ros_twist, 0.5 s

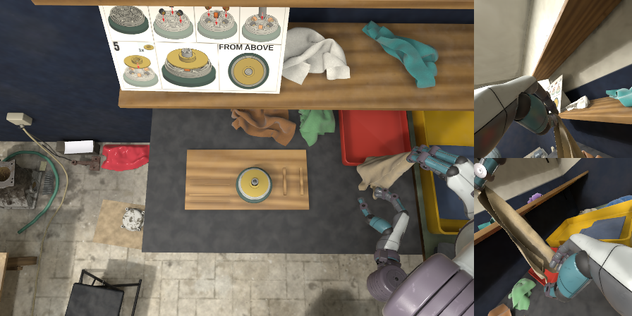R 680 5 188, 72 53 -45, 60 -80 0, 38, tips 22 29 153, 30 87 154, 6 87 154. L 742 1 444, 48 63 -61, -18 -61 -77, 0, tips 21 -53 151, 30 -69 154, 6 -67 152. Base. Camera 458 383 1209, 25 5 -97, 19 -98 0

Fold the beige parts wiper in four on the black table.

right_twist: {linear: {x: 0.038, y: 0.034, z: -0.024}, angular: {x: -0.11, y: 0.14, z: 0.24}}
right_gripper: {position: 0.038}
right_thumb: {thumb_x: 0.000, thumb_y: 0.000, thumb_z: 0.000}
right_index: {index_x: 0.000, index_y: 0.000, index_z: 0.000}
right_middle: {middle_x: 0.000, middle_y: 0.000, middle_z: 0.000}
left_twist: {linear: {x: 0.000, y: 0.000, z: 0.000}, angular: {x: 0.00, y: 0.00, z: 0.00}}
left_gripper: {position: 0.000}
left_thumb: {thumb_x: 0.000, thumb_y: 0.000, thumb_z: 0.000}
left_index: {index_x: 0.000, index_y: 0.000, index_z: 0.000}
left_middle: {middle_x: 0.000, middle_y: 0.000, middle_z: 0.000}
cmd_vel: {linear: {x: 0.000, y: 0.000}, angular: {z: 0.000}}
